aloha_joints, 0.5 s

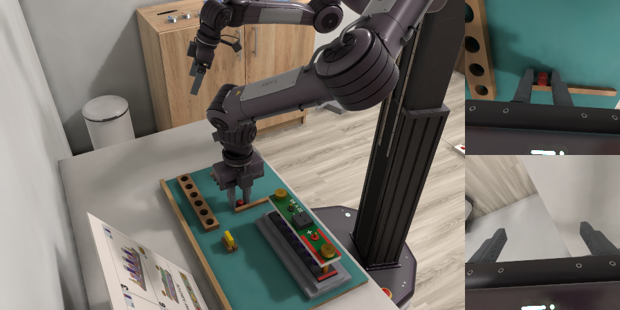R joints -2 9 -6 106 -34 -79 43, 498 -180 153, 37 0 -93, 0 100 0, 110. L joints 54 43 -94 85 -57 -23 -125, 415 220 27, 0 0 -100, -94 -33 0, 26. Torso joints 872. Base. Camera 487 922 717, -7 -79 -61, -99 11 -3
[0.944, 0.757, -1.642, 1.485, -1.003, -0.402, -2.178, 0.24, -0.027, 0.160, -0.109, 1.845, -0.590, -1.383, 0.750, 1.00, 0.872, 0.000, 0.000, 0.000]

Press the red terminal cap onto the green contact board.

[0.944, 0.755, -1.642, 1.485, -1.005, -0.401, -2.177, 0.03, -0.027, 0.160, -0.109, 1.844, -0.590, -1.383, 0.750, 1.00, 0.872, 0.000, 0.000, 0.000]
